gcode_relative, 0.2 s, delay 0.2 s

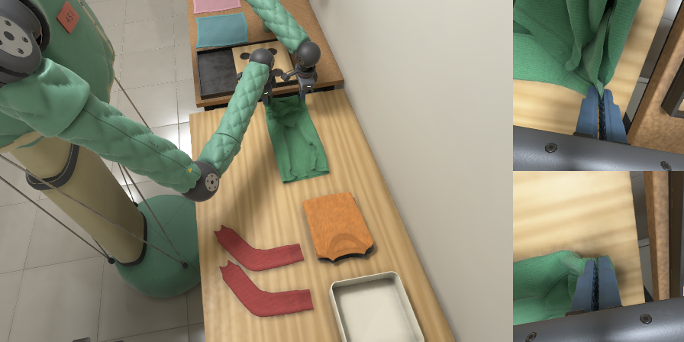R 614 201 76, 3 10 -99, 0 100 10, 4. L 764 201 74, -3 9 -100, -2 100 9, 4. Base. Camera 486 -799 1073, 3 56 -83, 99 -16 -6

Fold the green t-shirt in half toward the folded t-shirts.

T1 G91 G1 X-0.2 Y-19.6 Z15.0 A1.6 B0.1 C0.0 S3.7
T2 G91 G1 X0.6 Y-18.8 Z14.3 A1.4 B0.2 C0.0 S4.0
